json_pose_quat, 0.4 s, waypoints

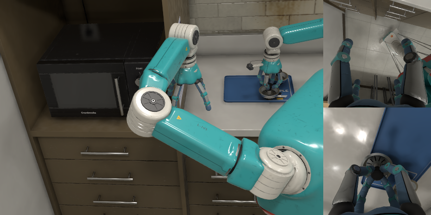R 414 -420 68, 3 -2 -100, 13 -99 2, 20, tips 0 -16 121, 17 0 121, 0 17 121, -17 0 121. L 403 109 305, 0 0 -100, 0 -100 0, 126, tips 0 73 123, 73 0 123, 0 -73 123, -73 0 123. Base. Camera -323 985 1073, 57 -59 -57, -76 -64 -9
{"right": {"position": [0.414, -0.420, 0.068], "rotation": [0.009, 0.998, 0.067, 0.013], "gripper": 0.020, "thumb": [0.000, -0.016, 0.121], "index": [0.017, 0.000, 0.121], "middle": [0.000, 0.017, 0.121], "ring": [-0.017, 0.000, 0.121]}, "left": {"position": [0.403, 0.109, 0.305], "rotation": [0.000, -1.000, 0.000, 0.000], "gripper": 0.126, "thumb": [0.000, 0.073, 0.123], "index": [0.073, 0.000, 0.123], "middle": [0.000, -0.073, 0.123], "ring": [-0.073, 0.000, 0.123]}, "base": [0.000, 0.000, 0.000]}

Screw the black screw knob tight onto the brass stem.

{"right": {"position": [0.414, -0.421, 0.067], "rotation": [0.008, 0.998, 0.067, 0.008], "thumb": [0.000, -0.018, 0.122], "index": [0.018, 0.000, 0.122], "middle": [0.000, 0.018, 0.122], "ring": [-0.017, 0.000, 0.122]}, "left": {"position": [0.404, 0.108, 0.304]}}
